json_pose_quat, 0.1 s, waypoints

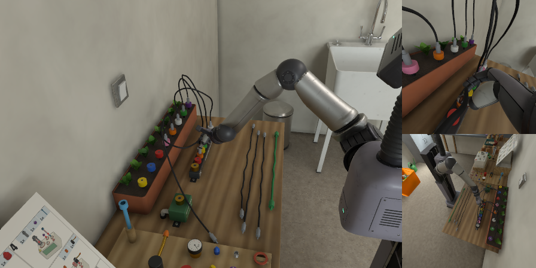R 602 -329 90, 60 5 -80, 9 -100 0, 21, tips 13 22 105, 20 56 106, 5 56 105, -8 34 56. Base. Camera 325 628 808, 23 -80 -56, -97 -24 -5
{"arm": {"position": [0.602, -0.329, 0.090], "rotation": [0.014, -0.947, -0.043, -0.317], "gripper": 0.021, "thumb": [0.013, 0.022, 0.105], "index": [0.020, 0.056, 0.106], "middle": [0.005, 0.056, 0.105], "ring": [-0.008, 0.034, 0.056]}, "base": [0.000, 0.000, 0.000]}

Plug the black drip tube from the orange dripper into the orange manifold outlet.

{"arm": {"position": [0.601, -0.329, 0.090], "rotation": [0.015, -0.946, -0.044, -0.320], "gripper": 0.016, "thumb": [0.013, 0.026, 0.105], "index": [0.020, 0.052, 0.106], "middle": [0.005, 0.053, 0.105]}}
